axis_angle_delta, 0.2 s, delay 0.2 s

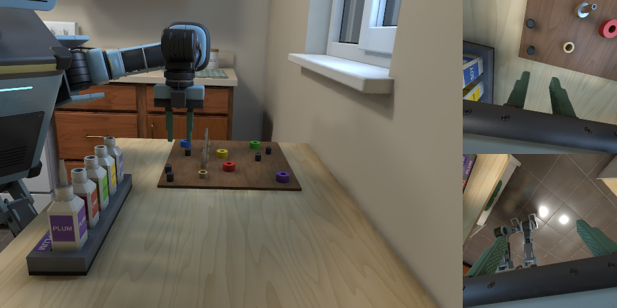R 358 -279 1041, 0 0 -100, 0 -100 0, 110. L 473 277 912, 0 -1 -100, 76 65 -1, 32. Base. Camera 1062 -317 1153, -56 76 -32, 80 60 4

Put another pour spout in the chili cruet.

right position: 0.0 0.0 0.0; rotation: -0.90 0.44 0.01 0.1
left position: -2.6 10.3 -2.6; rotation: 0.78 0.60 0.19 0.3
base: 0.0 0.0 0.0
